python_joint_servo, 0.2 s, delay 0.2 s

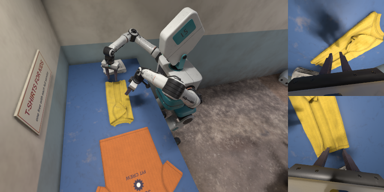R joints 121 47 -116 95 -70 87 -15, 479 -267 67, 0 0 -100, 84 -54 0, 56. L joints 135 12 -113 115 105 -49 59, 398 -58 92, 33 -27 -91, 63 77 0, 29. Torso joints 207. Base. Camera 564 619 858, -27 -60 -76, -94 33 8
right.servo_j([2.106, 0.821, -2.017, 1.660, -1.219, 1.510, -0.257])
right.gripper.move(0.056)
left.servo_j([2.357, 0.204, -1.980, 2.005, 1.835, -0.853, 1.025])
left.gripper.move(0.029)
torso.move(0.207)
base.move(0.000, 0.000, 0.000)

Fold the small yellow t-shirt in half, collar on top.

right.servo_j([2.112, 0.773, -2.051, 1.583, -1.197, 1.495, -0.036])
right.gripper.move(0.047)
left.servo_j([2.328, 0.075, -1.944, 1.914, 1.808, -0.829, 1.054])
left.gripper.move(0.037)
